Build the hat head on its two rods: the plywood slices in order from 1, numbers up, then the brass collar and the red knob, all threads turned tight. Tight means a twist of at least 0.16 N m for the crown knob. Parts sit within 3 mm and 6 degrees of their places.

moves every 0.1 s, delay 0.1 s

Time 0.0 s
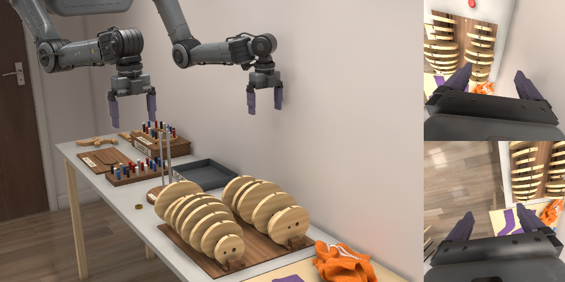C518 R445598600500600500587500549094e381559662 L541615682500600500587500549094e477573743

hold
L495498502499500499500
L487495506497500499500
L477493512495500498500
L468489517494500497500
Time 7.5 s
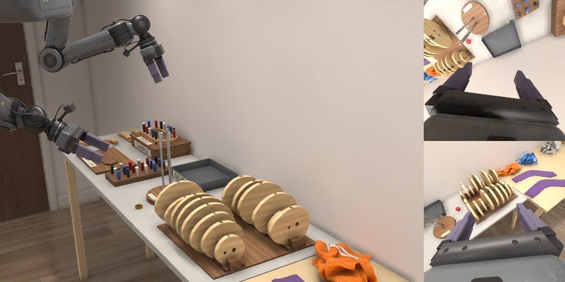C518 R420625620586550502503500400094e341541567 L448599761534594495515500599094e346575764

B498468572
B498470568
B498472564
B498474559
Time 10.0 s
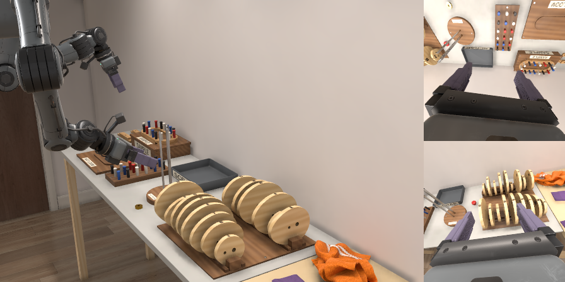C518 R448635630575550542549500413094e403549546 L407610768532594511467500594094e315583722

R500520500e500520500 L500520500e500520500
R500520500e500520500 L500520500e500520500
R500519500e500520500 L500519500e500520501
R500520500e500520500 L500520500e500520501
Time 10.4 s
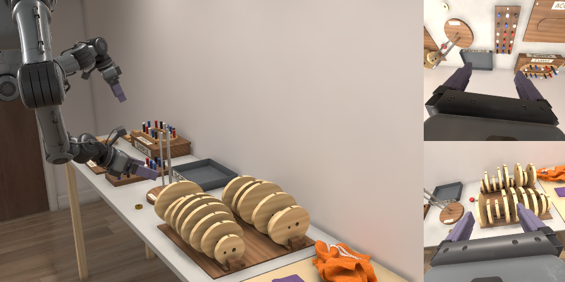C518 R449645630575550542549500413094e403558547 L407619768532594511467500594094e315592721

R500520500e500520500 L500520500e500520500
R500520500e500520500 L500520500e500520499
R500519500e500519500 L500519500e500520501
R500518500e500519500 L500518500e499520502
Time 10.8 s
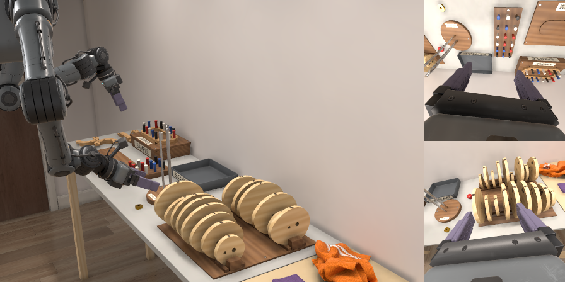C518 R449654630575550542549500413094e403567547 L407628768532594511467500594094e315601721

R500519500e500520500 L500519500e500520501
R500520500e500520500 L500520500e500520500
R500520500e500520500 L500520500e500520500
R500520500e500520500 L500520500e500520500
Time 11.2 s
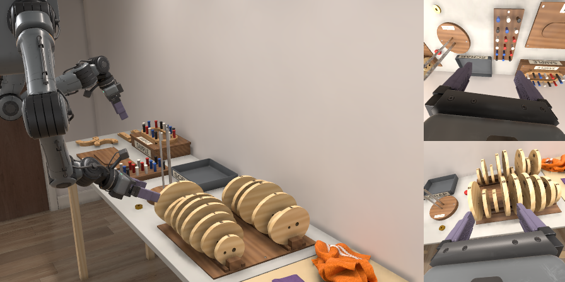C518 R448662630575550542549500413094e403576547 L407636768532594511467500594094e315610722

R500517500e501519499 L500517500e499520503
R500512500e501515498 L500512500e499519507
R500506500e501508498 L500506500e499512505
Le500503501
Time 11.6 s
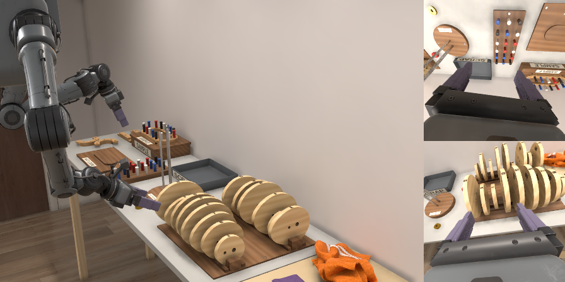C518 R448669630575550542549500413094e403584546 L407643768532594511467500594094e315618723

hold
L500501500
hold
R500501500500500500460
R502503501500500500460
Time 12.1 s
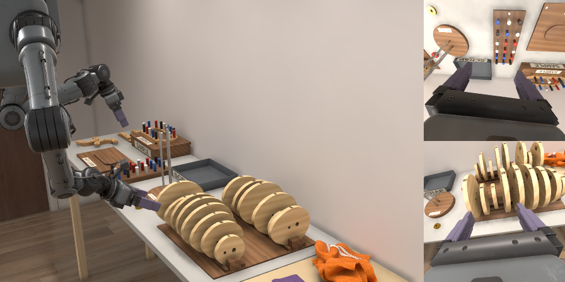C518 R448669630575550542549500413094e404584546 L407643768532594511467500594094e315619723

R504505502500500500460
R506506503
R507506504500500500460
R507507504500500500460
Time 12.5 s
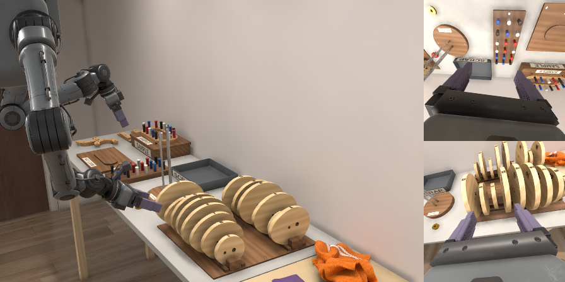C518 R450670631575550542549500413077e404586547 L407643768532594511467500594094e315619723

R506507504500500500461
R506507503
R506507503
R506507503
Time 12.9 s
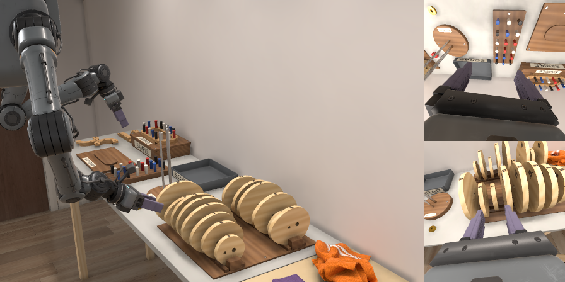C518 R453673632576550542549500413039e404588549 L407643768532594511467500594094e315619723

R506507503
R507506503
R507507504
R510510506
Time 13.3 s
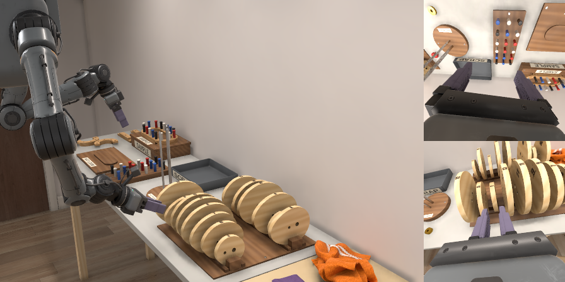C518 R456676634576550542549500413024e405590551 L407643768532594511467500594094e315619723

R517513509
R524515512
R527517514
R524516513
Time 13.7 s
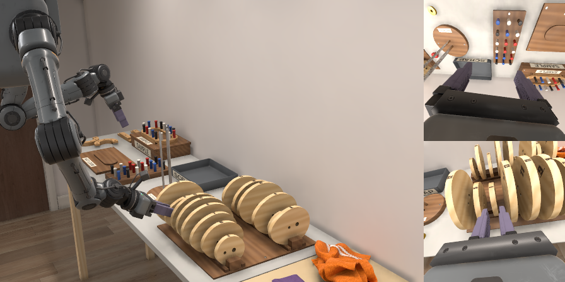C518 R463682638576550542549500413024e407595555 L407643768532594511467500594094e315619723

R518512509
R511507505
hold
hold
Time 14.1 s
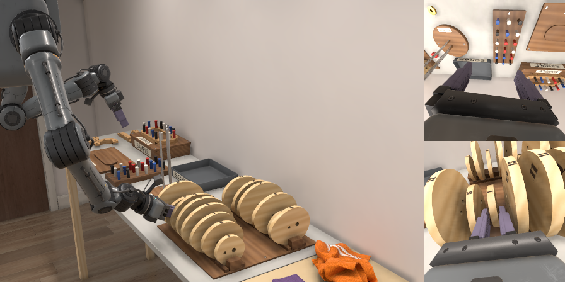C518 R471687643576550542549500413024e409599561 L407643768532594511467500594094e315619723

R499500500500500501476
hold
hold
hold
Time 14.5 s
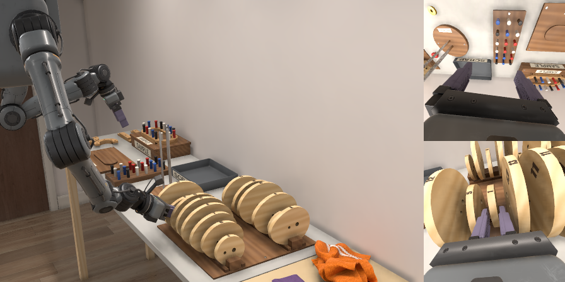C518 R471687643575551542549500413024e409599561 L407643768532594511467500594094e315619723

hold
hold
hold
R500493500
R500483500
